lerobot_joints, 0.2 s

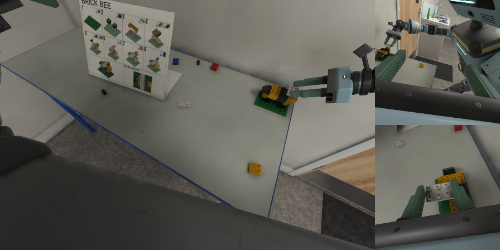R joints 105 50 -70 72 -53 62 -67, 651 -247 118, 22 80 -56, 96 -27 0, 47. L joints 65 52 16 105 -33 95 -36, 377 323 370, -13 -99 -7, -99 13 0, 110. Torso joints 314. Base. Camera 210 18 451, 52 14 -84, 26 -97 0
{"right_j1.pos": 104.7, "right_j2.pos": 50.2, "right_j3.pos": -70.4, "right_j4.pos": 72.2, "right_j5.pos": -52.8, "right_j6.pos": 62.0, "right_j7.pos": -67.0, "right_grip.pos": 42, "left_j1.pos": 65.4, "left_j2.pos": 51.9, "left_j3.pos": 16.0, "left_j4.pos": 105.4, "left_j5.pos": -32.5, "left_j6.pos": 95.0, "left_j7.pos": -36.1, "left_grip.pos": 100, "t1.pos": 314.3, "forward.pos": 0.0, "left.pos": 0.0, "turn_left.pos": 0.0}

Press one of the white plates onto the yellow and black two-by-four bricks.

{"right_j1.pos": 103.7, "right_j2.pos": 49.6, "right_j3.pos": -70.1, "right_j4.pos": 69.9, "right_j5.pos": -52.5, "right_j6.pos": 62.7, "right_j7.pos": -69.2, "right_grip.pos": 33, "left_j1.pos": 65.4, "left_j2.pos": 51.9, "left_j3.pos": 16.0, "left_j4.pos": 105.4, "left_j5.pos": -32.5, "left_j6.pos": 95.1, "left_j7.pos": -36.1, "left_grip.pos": 100, "t1.pos": 314.3, "forward.pos": 0.0, "left.pos": 0.2, "turn_left.pos": 0.0}
